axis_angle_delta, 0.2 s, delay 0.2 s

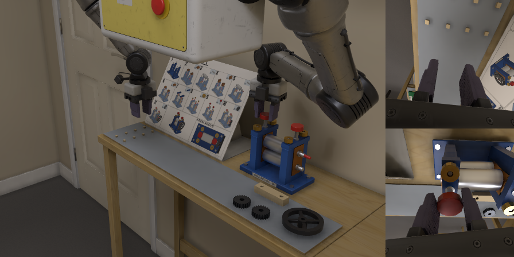R 406 84 183, 0 0 -100, 21 -98 0, 35. L 238 478 118, 0 0 -100, 100 -1 0, 34. Base. Camera -568 -680 668, 61 68 -40, 75 -67 1

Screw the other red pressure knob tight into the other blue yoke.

right position: 0.0 0.0 0.0; rotation: -0.02 -0.01 -1.00 12.1; gripper: 5.0
left position: 0.0 0.0 0.0
base: 0.0 0.0 0.0
